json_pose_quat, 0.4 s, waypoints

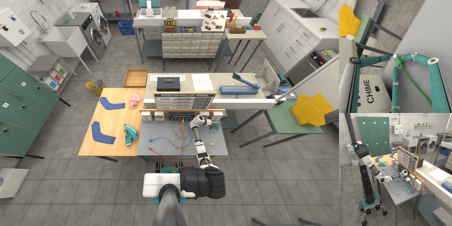R 522 -528 876, -1 -84 -55, 0 55 -84, 31, tips 0 -22 199, 19 11 199, -19 11 199. Base. Head 0 60. Camera 42 -7 2020, 49 0 -87, 0 -100 0
{"arm": {"position": [0.522, -0.528, 0.876], "rotation": [0.003, -0.002, -0.880, 0.475], "gripper": 0.031, "thumb": [0.000, -0.022, 0.199], "index": [0.019, 0.011, 0.199], "middle": [-0.019, 0.011, 0.199]}, "base": [0.000, 0.000, 0.000], "head": [-0.002, 1.052]}

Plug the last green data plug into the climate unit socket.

{"arm": {"position": [0.522, -0.535, 0.862], "rotation": [0.002, -0.002, -0.880, 0.475], "middle": [-0.020, 0.012, 0.199]}}
